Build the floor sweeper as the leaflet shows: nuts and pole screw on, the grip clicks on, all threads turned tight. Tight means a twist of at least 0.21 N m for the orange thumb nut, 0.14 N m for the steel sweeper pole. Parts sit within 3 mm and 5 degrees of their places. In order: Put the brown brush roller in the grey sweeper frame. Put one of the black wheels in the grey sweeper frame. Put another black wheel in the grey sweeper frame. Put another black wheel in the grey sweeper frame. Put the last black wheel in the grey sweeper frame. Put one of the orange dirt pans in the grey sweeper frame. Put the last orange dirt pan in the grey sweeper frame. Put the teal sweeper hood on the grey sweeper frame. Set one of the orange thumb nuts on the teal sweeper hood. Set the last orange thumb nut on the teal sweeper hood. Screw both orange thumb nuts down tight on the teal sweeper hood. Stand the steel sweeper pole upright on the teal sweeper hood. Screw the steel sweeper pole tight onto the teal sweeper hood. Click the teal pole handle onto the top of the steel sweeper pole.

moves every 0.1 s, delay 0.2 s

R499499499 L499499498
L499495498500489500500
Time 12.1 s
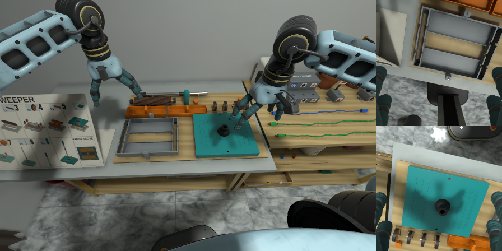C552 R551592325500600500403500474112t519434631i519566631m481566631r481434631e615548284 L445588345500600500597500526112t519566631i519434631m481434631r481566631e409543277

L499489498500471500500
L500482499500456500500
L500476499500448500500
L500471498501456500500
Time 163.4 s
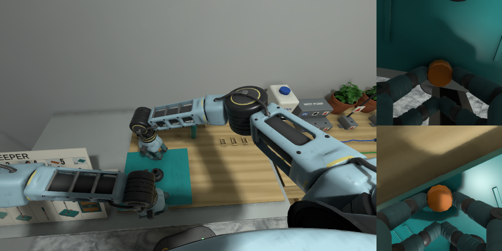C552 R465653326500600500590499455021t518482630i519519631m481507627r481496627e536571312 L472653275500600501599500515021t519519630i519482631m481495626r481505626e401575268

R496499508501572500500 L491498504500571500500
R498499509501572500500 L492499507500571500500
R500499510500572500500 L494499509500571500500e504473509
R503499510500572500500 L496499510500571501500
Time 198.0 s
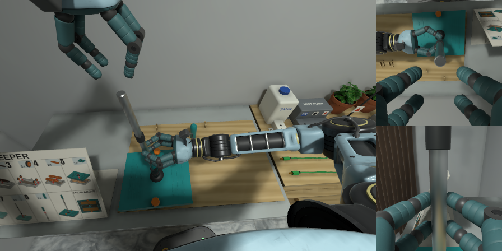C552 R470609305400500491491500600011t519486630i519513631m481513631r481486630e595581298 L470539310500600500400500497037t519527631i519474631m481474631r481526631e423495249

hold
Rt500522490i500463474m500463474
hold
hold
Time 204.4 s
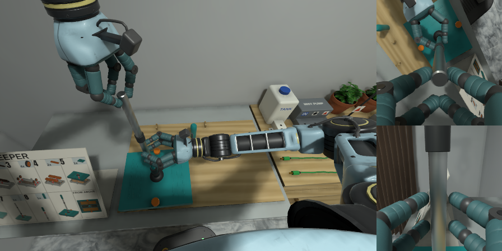C552 R470609305400500491491500600020t519482631i519518631m481519631r481481631e596581298 L465554307500600500455500411013t519515630i519486630m481494630r481505630e405521266

hold
hold
Li499515494
Li499515494
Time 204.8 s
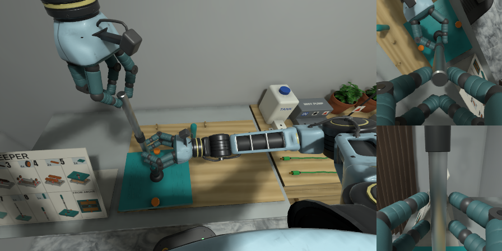C552 R470609305400500491491500600020t519482631i519518631m481519631r481481631e596581298 L465554307500600500455500411013t519515630i519486630m481494630r481505630e405521266

Li499515494
Li499515494
Li499515494
Li499515494
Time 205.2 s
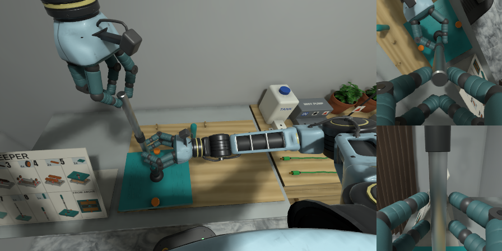C552 R470609305400500491491500600020t519482631i519518631m481519631r481481631e596581298 L465554307500600500455500411013t519515630i519486631m481494630r481505630e405521266

Li499515494
Li499515494
Li498515493
Li498515493
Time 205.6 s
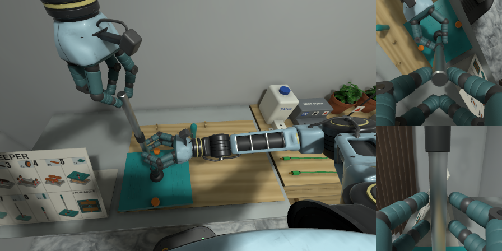C552 R470609305400500491491500600020t519482631i519518631m481519631r481481631e596581298 L465554307500600500455500411013t519515630i519486631m481494630r481505630e405521266

Li498515494
Li498515494
Li498515494
Li498515494
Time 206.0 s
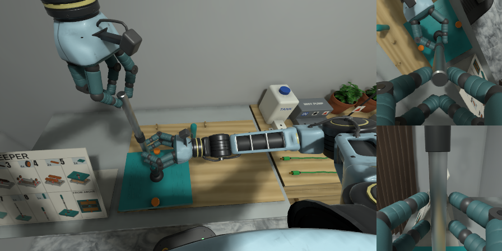C552 R470609305400500491491500600020t519482631i519518631m481519631r481481631e596581298 L465554307500600500455500411012t519515630i519486630m481494630r481505630e405521266

Li498515494
Li498515494
Li498515493
Li498515493
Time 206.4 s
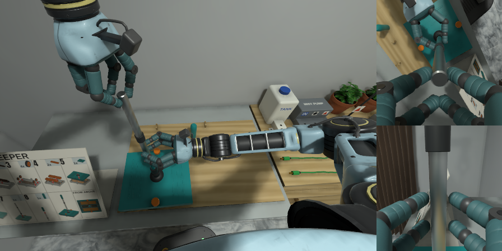C552 R470609305400500491491500600020t519482631i519518631m481519631r481481631e596581298 L465554307500600500455500411013t519515630i519486631m481494630r481505630e405521266

Li498515493
Li498515494
Li498515494
Li498515494
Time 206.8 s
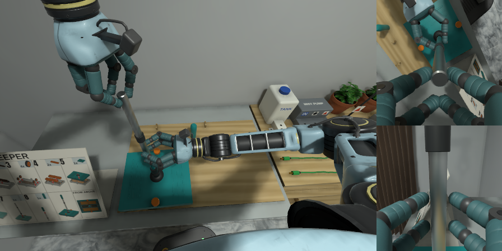C552 R470609305400500491491500600020t519482631i519518631m481519631r481481631e596581298 L465554307500600500455500411012t519515630i519486630m481494630r481505630e405521266

Li498515494
Li498515494
Li498515493
Li498515493
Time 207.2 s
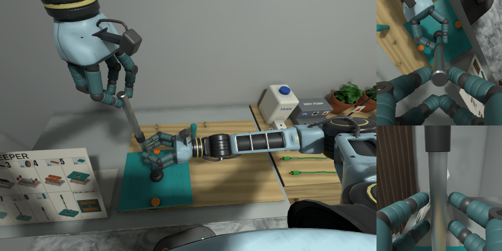C552 R470609305400500491491500600020t519482631i519518631m481519631r481481631e596581298 L465554307500600500455500411013t519515630i519486631m481494630r481505630e405521266

Li498515493
Li498515494
Li498515494
Li498515494
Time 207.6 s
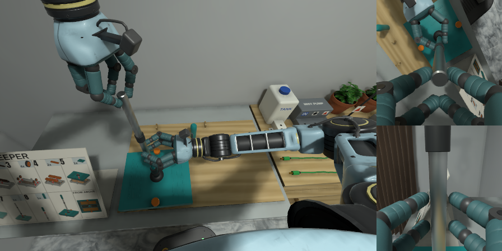C552 R470609305400500491491500600020t519482631i519518631m481519631r481481631e596581298 L465554307500600500455500411012t519515630i519486630m481494630r481505630e405521266

Li498515494
Li498515493
Li498515493
Li498515493
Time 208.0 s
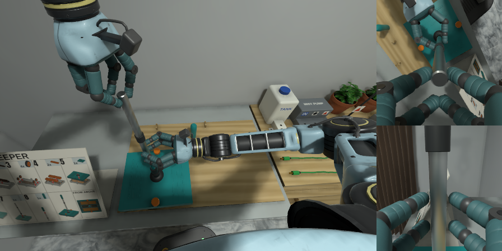C552 R470609305400500491491500600020t519482631i519518631m481519631r481481631e596581298 L465554307500600500455500411013t519515630i519486631m481494630r481505630e405521266

Li498515494
Li498515494
Li498515494
Li497515494
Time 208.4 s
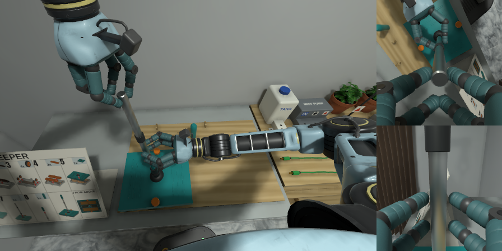C552 R470609305400500491491500600020t519482631i519518631m481519631r481481631e596581298 L465554307500600500455500411012t519515630i519486630m481494630r481505630e405521266

Li497515493
Li497515493
Li497515493
Li497515494
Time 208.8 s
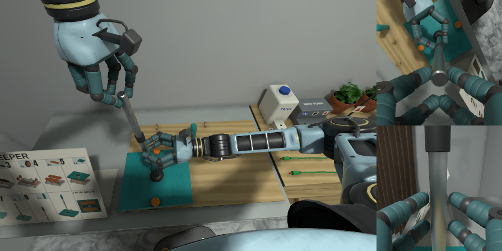C552 R470609305400500491491500600020t519482631i519518631m481519631r481481631e596581298 L465554307500600500455500411013t519515630i519486631m481494630r481505630e405521266

Li497515494
Li497515494
Li497515494
Li497515493
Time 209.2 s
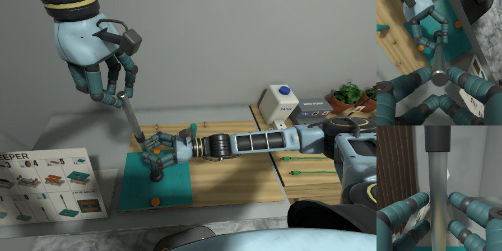C552 R470609305400500491491500600020t519482631i519518631m481519631r481481631e596581298 L465554307500600500455500411012t519515630i519486630m481494630r481505630e405521266

Li497515493
Li497515493
Li497515494
R501499499t500494500i500507500m500506500r500494500 Lt500493498i498511496m500510495r500490495
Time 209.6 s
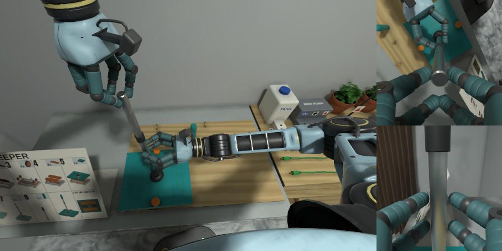C552 R470609305400500491491500600020t519482631i519518631m481519631r481481631e596581298 L465554307500600500455500411012t519515630i519486630m481494630r481505630e405521266

R509499499t500490500i500510500m500509500r500491500 Lt500498499i499504498m500503498r500496498
R519500500m500509500e512487497 L500500498501499500500t500501500i500499500m500499500r500501500
R528501500501500497500t500495500e517476497 L500500498501498500500t500503500i500497500m500497500r500503500
R532504500501500492500e519468497 L500500498500496500500t500505500i500495500m500495500r500505500
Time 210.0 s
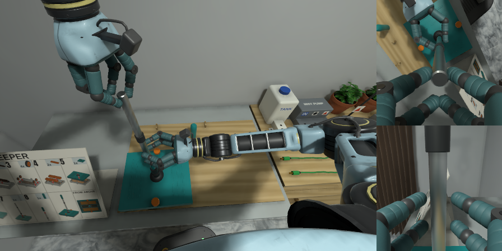C552 R471609306400500491491500600029t519477631i519523631m481522631r481478631e596581298 L465554307500600500455500411013t519515631i519486631m481494630r481506630e405521266

R529511496502500484500e516461500 L499499497500489500500t500507500i500493500m500488500r500512500
R522518492502500477500e508460505 L498499495500478500500t500505500i500496500r500512500
R516525488503500472500e500458511 L498499492500460500500t500501500
R513529486503500470500e491460515 L498500489500444500500m500495500r500505500
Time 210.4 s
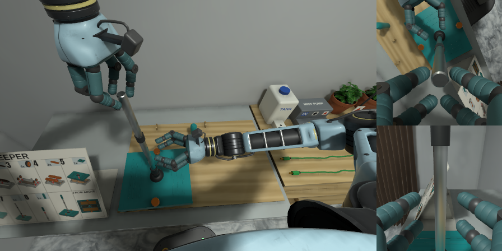C552 R481611306401508491491500600040t519472631i519528631m481528631r481473631e603571296 L465554307500600500460500408023t519520631i519481631m481489630r481511630e405521265

R512531485503500469500 L500500488500433500500
R511532484503500469500 L502500488500429500500m500499501
R510533485503500468500e474475521 L505500489500427499500e503484487
R510532485503500468500e472485520 L507499490500427499500e506482486
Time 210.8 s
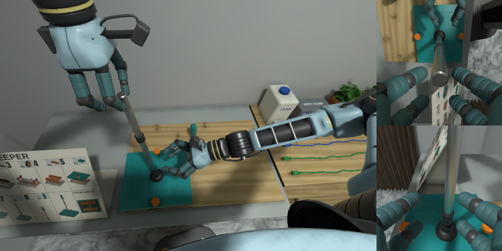C552 R486619302407536492491499600040t519472631i519528631m481528631r481472631e602559300 L465554305500600500507500400026t519521631i519479631m481480630r481520631e404517262

R509530485503500468500e471494519 L508499492500427500500e509481487
R508528485502500469500e468502519 L510499493500428500500e511481489
R507526486502500469500e464508519 L511499496500428500500e514481490
R505525488503499469500e457507520 L511499499500427500500e516481490
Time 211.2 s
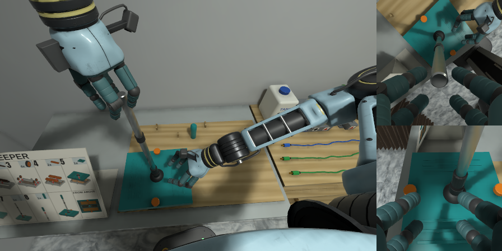C552 R491633297430571495492499600040t519472631i519528631m481528631r481472631e594553306 L467554302500600500586500449026t519521631i519479631m481480631r481520631e406511258

R504523489503500469500e448503520 L510499501500427500500e518481491
R503521490503500470500e440499519 L510500503501427500500e519481491
R502519491503500470500 L508500505501428500500e521482491
R501518493503500471500 L507499507501428500500e522483491
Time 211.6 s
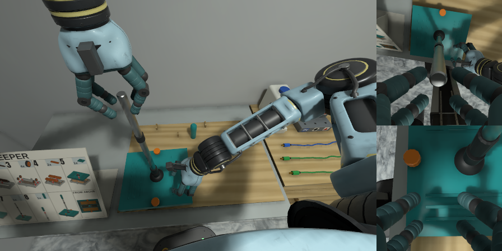C552 R493641293456590496491500600040t519472631i519528631m481528631r481472631e580555313 L471554301500600500597500523026t519521631i519479631m481480631r481520631e411504254

R501517494502500477500 L505499508500427500500e523485492
R501517495502500484500 L503499510500427500500e521488494
R501512496 L501500510500427500500e515493498
R501506498 L499499510501428500500e508498502
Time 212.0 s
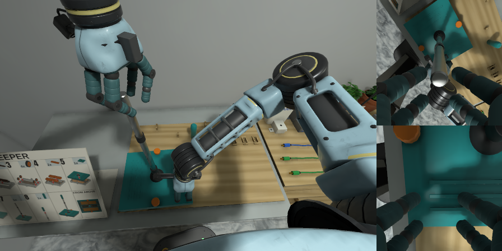C552 R495649291493600500491500600040t519472631i519528631m481528631r481472631e559555317 L474554304500600500536500593026t519521631i519479631m481480631r481520631e419498251

L497499509501428500500e502501505
L494500508501428500500e501502504
R500500499 L492500506500427500500e499502503
L490500505500427500500e497503502
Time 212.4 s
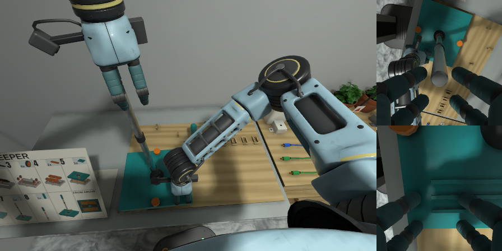C552 R495652290500600501491499600040t519472631i519528631m481528631r481472631e554557317 L474554308500600500452500588026t519521631i519479631m481480631r481520631e422496250

L490499502500427500500e494503502
L489500500500428500500
L489500497500428500500
L490499496500431500500
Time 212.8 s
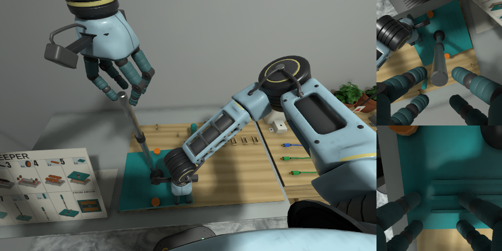C552 R495652290499600501491499600040t519472631i519528631m481528631r481472631e554557317 L470554310500600500402500520026t519521631i519479631m481480631r481520631e421497251

L494499495500451500500
L497499497
hold
L499500499500498500500
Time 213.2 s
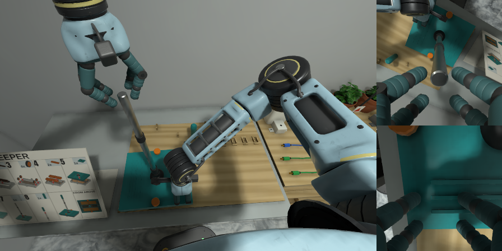C552 R495652290499600501491499600040t519472631i519528631m481528631r481472631e554557317 L467554309500600500417500444026t519521631i519479631m481480631r481520631e423494246

L500500499
hold
hold
hold
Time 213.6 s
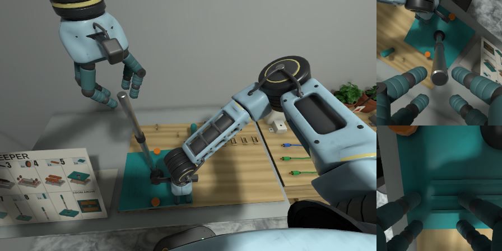C552 R495652290499600501491499600040t519472631i519528631m481528631r481472631e554557317 L467554309500600500421500438026t519521631i519479631m481480631r481520631e423494246

hold
R501500499
L501499499
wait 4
R500502499 L500500499500501500500t500491501i500510501m500506500r500496501
R500504499 L499500499500502500500
R500505499 L500499500501503500500t500496500i500505500
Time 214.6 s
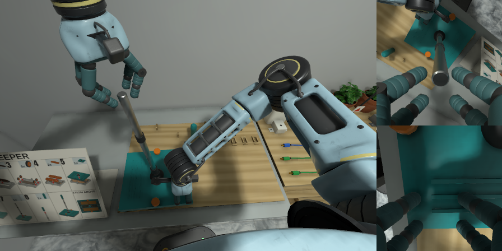C552 R496653290499600501491499600040t519472631i519528631m481528631r481472631e554557317 L467554309500600500421500438026t519521631i519479631m481480631r481520631e424494246

R500505499 L500499500501506500500m500505500r500495500
L502500500500515500500t500497499i500504498m500502499r500498499
R501502499 L504500501500526500500t500488496i500517493m500514494r500486494
Rr500499500 L507500501500543500500t500480492i500529486m500525487r500475487
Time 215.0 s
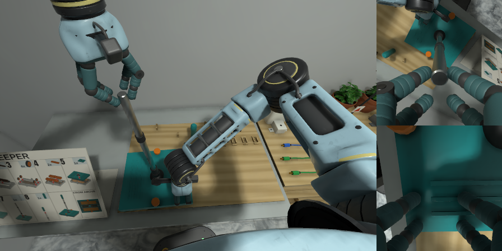C552 R495654290499600501491499600040t519472631i519528631m481528631r481472631e554558317 L467554309500600500419500441016t519516631i519484632m481486631r481516631e423494246

L509500501500557500500t500475487i500536478m500530481r500470481
L511500500500566500500m500523485r500477486
L512500498500570500500t500477488i500535479
L511499495500571500500e492514515
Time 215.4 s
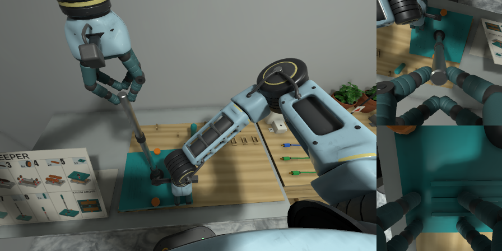C552 R495654290500600500491500600040t519472631i519528631m481528631r481472631e554558317 L469554310500600500402500482011t519513631i519486631m481496627r481506627e421497250

L510499493500571500500r500478486e492513513
L508500491500571500500e491513512
L507500489500571500500e490514512
L504500488500571500500e489515511
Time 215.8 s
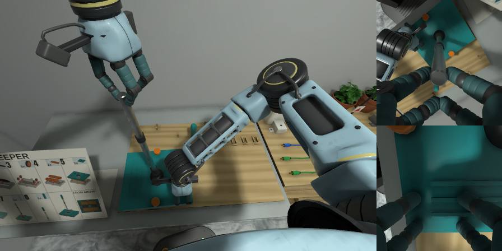C552 R495654290500600500491500600040t519472631i519528631m481528631r481472631e554558317 L472554309500600500421500561011t519513631i519486631m481496627r481506627e418502256

Rr500498501 L502500488500571500500e488516510
L499500488500571500500e487516509
L497500488500572500500e487517508
L495500489500572500500e486517507
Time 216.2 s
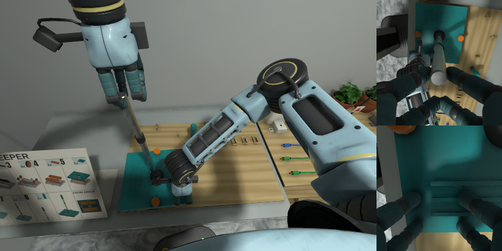C552 R495654290499600500491500600040t519472631i519528631m481528631r481472631e554558317 L474554306500600500483500599011t519513631i519486631m481496627r481506627e414507259

L493500490501572500500
L491500492500571500500
Rr500497501 L490500494500571500500
L489500497500571500500e489519506
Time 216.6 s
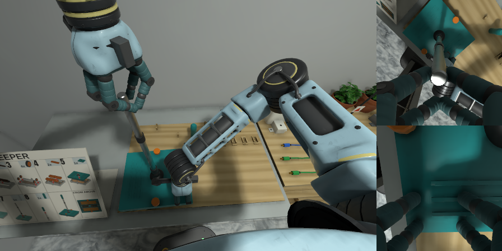C552 R495654290499600500491500600040t519472631i519528631m481528631r481473631e554558317 L473554303500600500564500577011t519513631i519486631m481496627r481506627e409512262

L489500499500571500500e491518506
L489500501500571500500e493513504
Rr500496501 L490500504500571500500e495508502
L491500506500572500500e496504500
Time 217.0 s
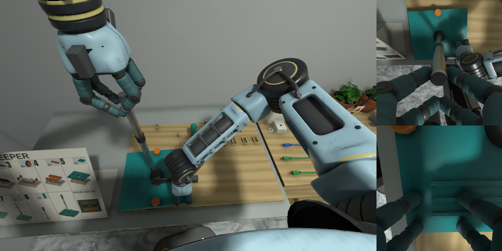C552 R495654290500600500491500600040t519472631i519528631m481528631r481473631e554558317 L469554301500600500600500493011t519513631i519486631m481496627r481506627e405519264

R501502499 L493500508501572500500e498503501
L495500509501572500500e500500500
Rr500495501 L497499510500571500500e503501503
L500499510500571501500e505499503
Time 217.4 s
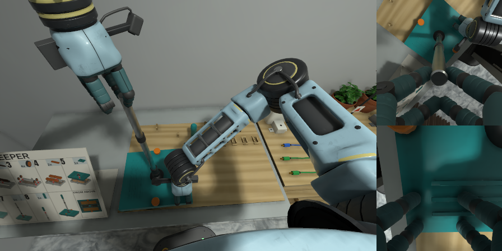C552 R496654290500600500491500600040t519472631i519528631m481528631r481473631e554558317 L466555303500600500560500420011t519513631i519486631m481496627r481506627e404521265

L502500510500571500500e506501506
L504500510501572500500e507505509
Rr500495501 L506500508500568500500i500536478e507509511
L505499505500548500500
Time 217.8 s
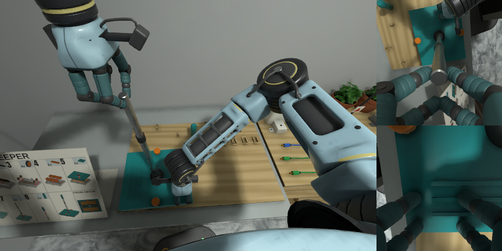C552 R496654290500600500491500600040t519472631i519528631m481528631r481473631e554558317 L465555306500600500490500401011t519513631i519486631m481496627r481506627e405521265

L504499502500525500500
hold
Rr500495501
hold
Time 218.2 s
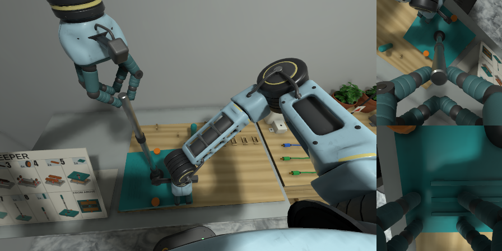C552 R496654290500600500491500600040t519472631i519528631m481528631r481472631e554558317 L466555309500600500428500431011t519513631i519486631m481496627r481506627e406523268

hold
L500499499500498500500t500488495i500520491m500512493r500488494
Rr500494501 L500499498500493500500t500499500i500499500m500501500r500501500
L498499495500474500500t500502500i500498500m500498500r500502500
L497499492500454500500t500504500i500496500m500496500r500504500
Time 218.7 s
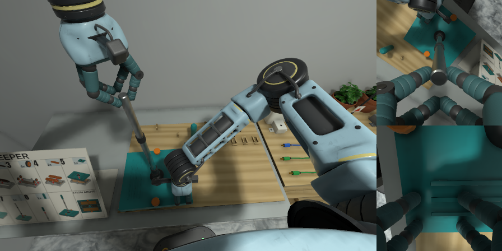C552 R496654290500600500491500600040t519472631i519528631m481528631r481472631e554558317 L467555309500600500425500433011t519513631i519486631m481496627r481506627e407523268

L497500490500439500500t500506500i500495500m500491501r500506501e495488488
L498500489500433500500t500506500i500495499m500489502r500508502e496486487
L499499488500431500500t500503500i500497500m500489503r500509503e497485486
L501499488500431500500m500492502r500507502e499485487
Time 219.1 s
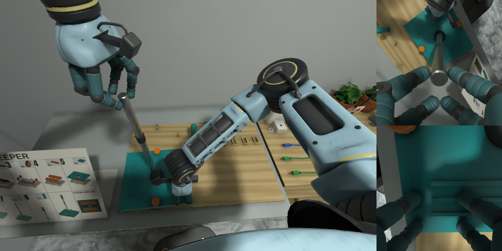C552 R496654290500600500491500600040t519472631i519528631m481528631r481472631e554558317 L466554308500600500452500412018t519517631i519483632m481493628r481509628e405521266

L504499489500431500500e501484488
L506500490500431500500m500497501r500503501e503484489
L508500491500431500500e506483489
L509500492500431500500e508483489
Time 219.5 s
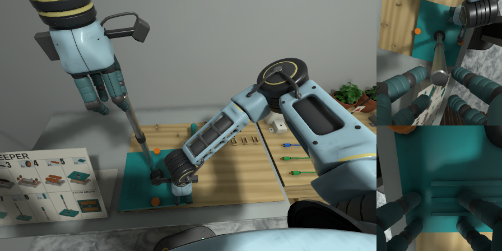C552 R496654290500600500491500600040t519472631i519528631m481528631r481472631e554558317 L465555304500600500541500409026t519521631i519479631m481481630r481519630e404516261

L510499494500430500500e511483490
L511499496500430500500e513482491
L512499499500431500500e515482492
L511499501500431500500e516482492
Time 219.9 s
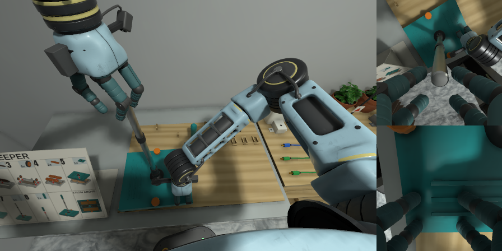C552 R496654290500600500491500600040t519472631i519528631m481528631r481472631e554558317 L468555301500600500591500459026t519521631i519479631m481480631r481520631e407510257

L511500503501431500500e518483492
L510500505501431500500e519483491
L508499506501431500500e520484492
L506499508500431500500e521485492
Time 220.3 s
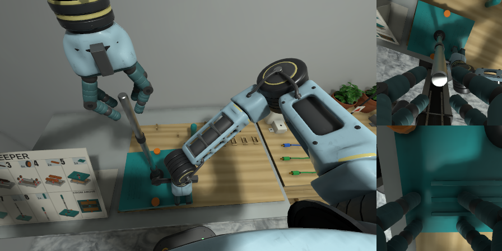C552 R495654290500600500491500600040t519472631i519528631m481528631r481472631e554558317 L472555302500600500587500549026t519521631i519479632m481480631r481520631e412503254

Rr500494502 L504499509500431500500e521486492
L502499510501431500500e517490495
L500499509501431500500e511495499
L497500509501431500500e506499502
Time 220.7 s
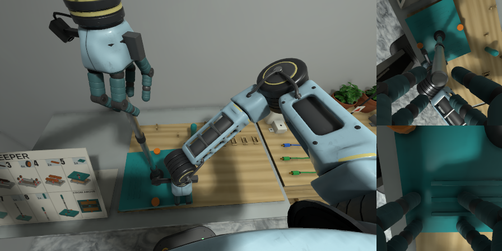C552 R495654290500600500491500600040t519472631i519528631m481528631r481472631e554558317 L474555305500600500523500597026t519521631i519479632m481480631r481520631e420498251

Rr500494501 L495500508500431499500e502502504
L493500508500431500500e499503504
L492500506500431500500e498503503
L491500504500431500500e497502501
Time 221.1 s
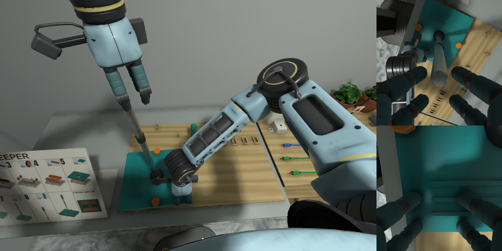C552 R495654290500600500491500600040t519472631i519528631m481528631r481472631e554558317 L473555308500600500444500583026t519521631i519479632m481480631r481520631e423497251

L490499501500431500500e494502500
L490499499500431500500e497498495
L490500497500430500500
L491500496500434500500
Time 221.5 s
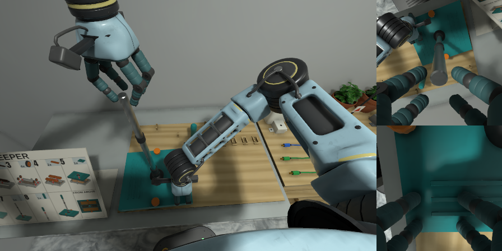C552 R495654290500600500491500600040t519472631i519528631m481528631r481472631e554558317 L470554310500600500401500515026t519521631i519479632m481480631r481520631e421497251

L494499496500454500500
L497499497500476500500
hold
hold
